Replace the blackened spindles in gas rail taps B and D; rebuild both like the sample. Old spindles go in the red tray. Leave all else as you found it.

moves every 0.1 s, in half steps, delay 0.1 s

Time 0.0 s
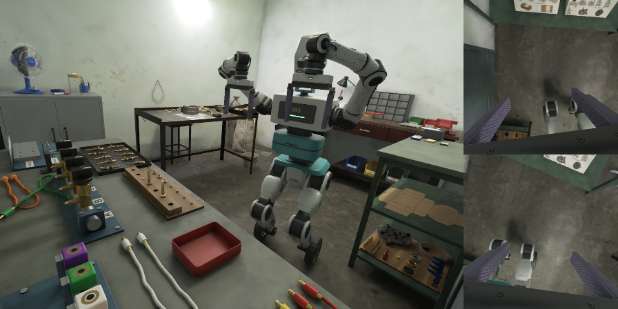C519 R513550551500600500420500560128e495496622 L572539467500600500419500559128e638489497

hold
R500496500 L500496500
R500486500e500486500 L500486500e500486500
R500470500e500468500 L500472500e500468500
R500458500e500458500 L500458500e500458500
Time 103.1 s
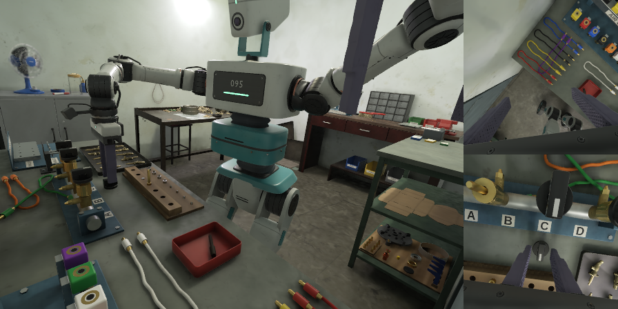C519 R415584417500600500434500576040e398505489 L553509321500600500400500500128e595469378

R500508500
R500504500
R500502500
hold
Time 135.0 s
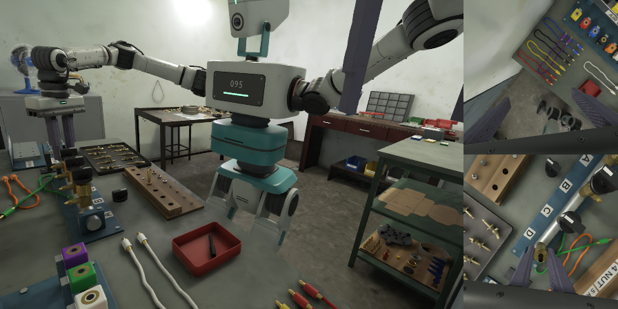C519 R384568417500600500477500403027e400492490 L553509321500600500400500500128e595469378

R502492501500388500500
R502492501500388500500
R502492501500386500500
R502492501500386500500e500500500
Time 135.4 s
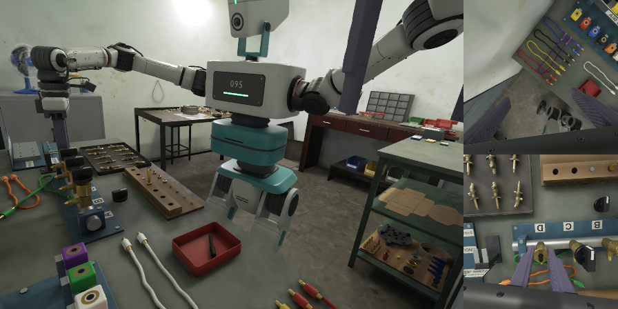C519 R384568417500600500558500419027e399494490 L553509321500600500400500500128e594469378

R500492500500388500500
R500492500500388500500
R499492502500388500500
R499492502500388500500
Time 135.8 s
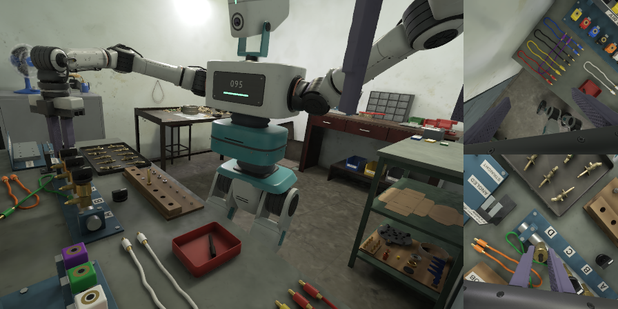C519 R385568417500600500600500491027e399496490 L553509321500600500400500500128e595469378

R499492502500388500500
R499492502500386500500e500500500
R499492502500386500500e500498500
R499492502500388500500
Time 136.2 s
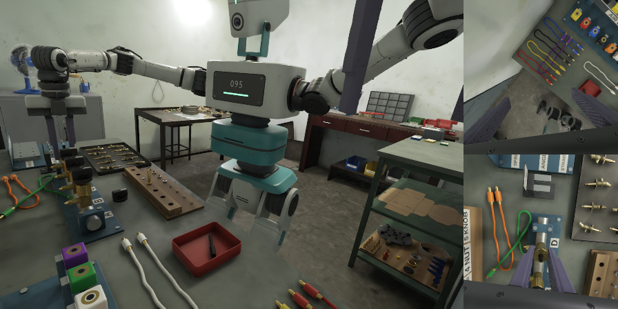C519 R385568417500600500572500570027e398497491 L553509321500600500400500500128e595469378

R499492502500388500500
R500492500500388500500
R498492499500388500500
R498494499500388500500e501496496
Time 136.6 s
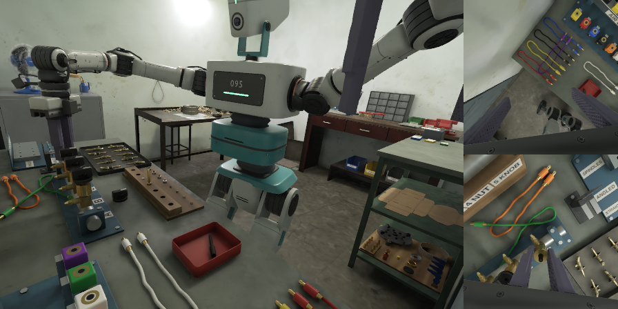C519 R385568417500600500494500600027e398499491 L553509321500600500400500500128e595469378

R498494499500388500500
R500500500500386500500
R499502502500394500500
R499502502500436500500
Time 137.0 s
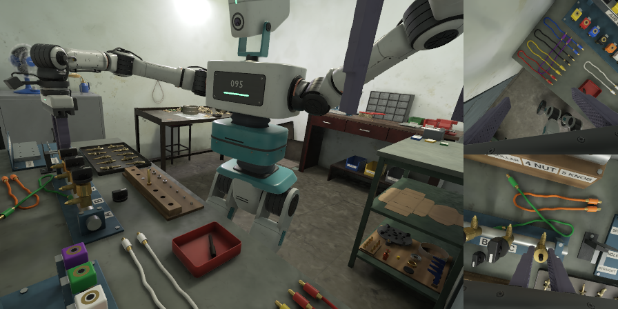C519 R385567417500600500420500561027e398499491 L553509321500600500400500500128e595469378

R500500500500478500500
hold
hold
R500486500
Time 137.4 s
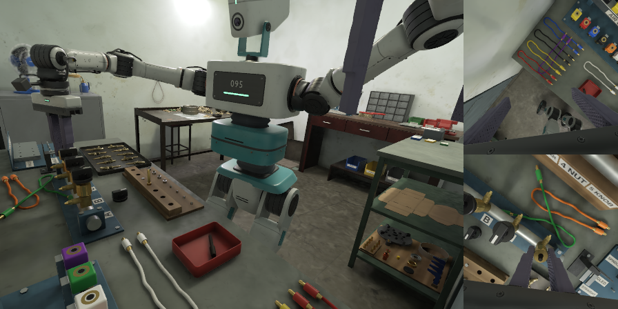C519 R384567417500600500406500535027e398500491 L553509321500600500400500500128e595469378

R500466500500504500500
R502444501500510500500
R504434501502514501500
R519444507502514501500
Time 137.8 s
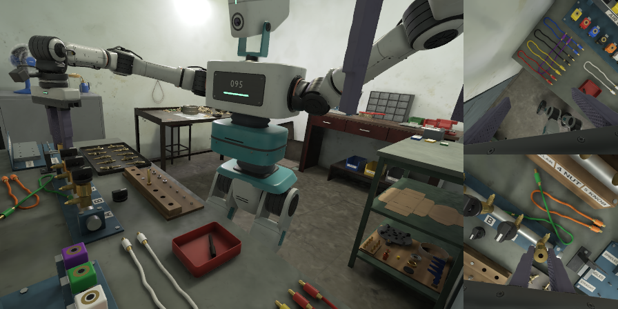C519 R385560417500600500408500539027e398497491 L553509321500600500400500500128e595469378

R541466511500514500500
R567496508500518500500
R587520500500522500500e500494506
R591542489501524498500e502502490
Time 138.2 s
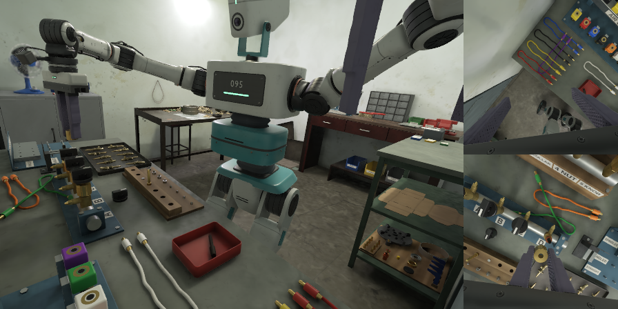C519 R393553418500600500413500550027e398494493 L553509321500600500400500500128e595469378

R586554481501526498500e504508478
R577568477501526498500
R565578475498524499500
R549588478498522499500
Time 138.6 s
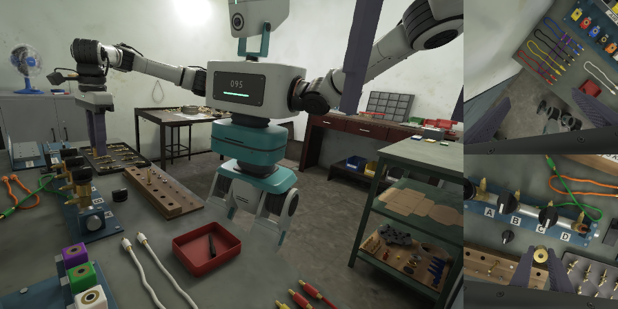C519 R412564415499600501424499565027e399495488 L553509321500600500400500500128e595469378

R536592483498520499500
R521578491498512499500
R508558496
R500534500
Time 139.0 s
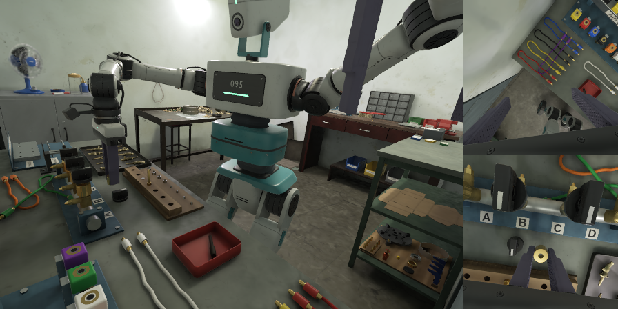C519 R421583411500600500434500575027e400503482 L553509321500600500400500500128e594469378

R500514500500500500513
R500504500
R500502500
hold
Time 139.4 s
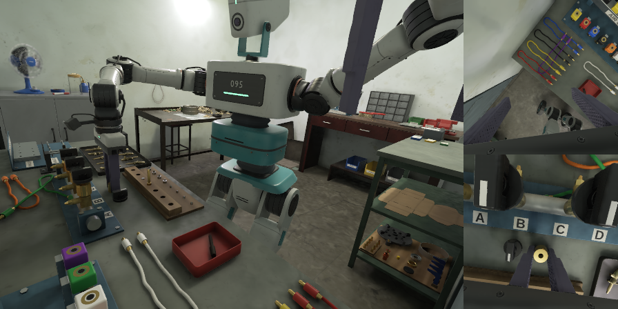C519 R421588411500600500434500575027e400505481 L553509321500600500400500500128e594469378

R498502499
hold
hold
hold
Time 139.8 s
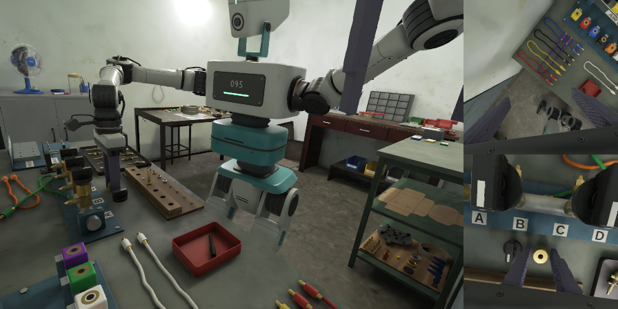C519 R420589411500600500434500575040e400506481 L553509321500600500400500500128e595469378

hold
R500486500
R500468500
R495442502e501466509
R486422508
R469414514
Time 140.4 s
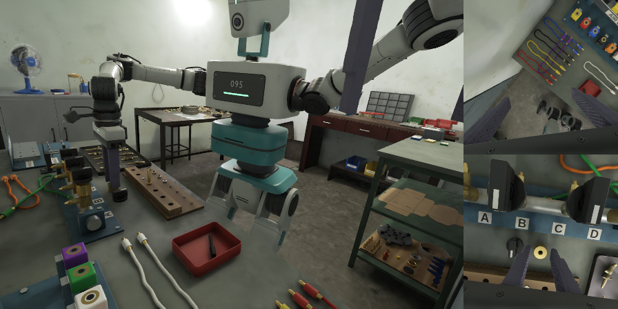C519 R420582411500600500434500575040e400502482 L553509321500600500400500500128e594469378

R454418519
R439430522
R427442524
R418456521
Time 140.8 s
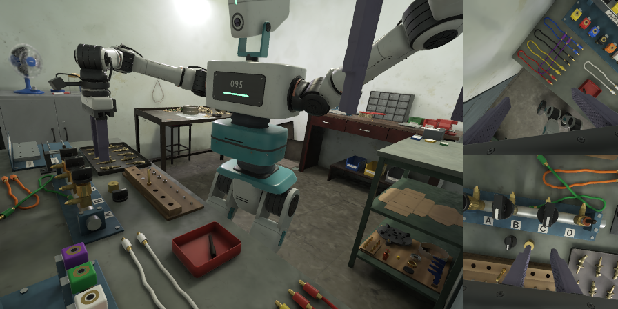C519 R410564415500600499434500575040e399495489 L553509321500600500400500500128e594469378

R411470516
R413492504
R423514495
R450536492
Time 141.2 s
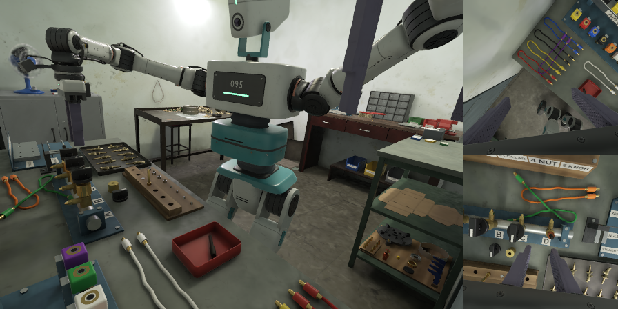C519 R392557418500600500434501575040e398495493 L553509321500600500400500500128e594469378

R477544494
R493534495
R499520497500500500460
R501510498
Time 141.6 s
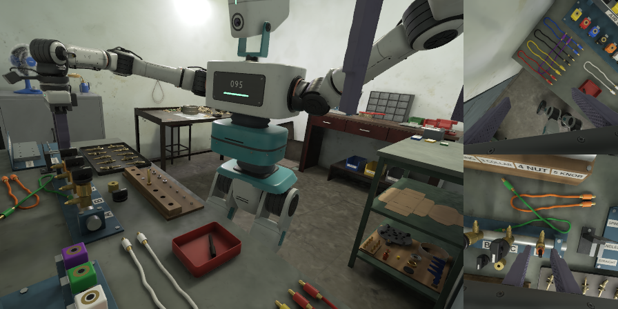C519 R385565417500600500434500575040e398499491 L553509321500600500400500500128e594469378

hold
hold
hold
hold
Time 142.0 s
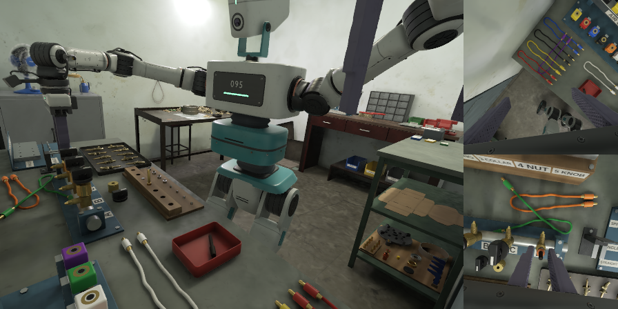C519 R385566417500600500434500575019e398499491 L553509321500600500400500500128e594469378

hold
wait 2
R500488500e502488501
R500474500
R500456500
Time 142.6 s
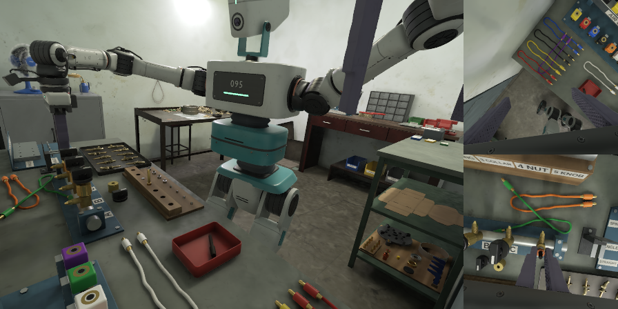C519 R385564417500600500434500575016e398498491 L553509321500600500400500500128e594469378

R502448501
R514454507
R532470516
R556496523
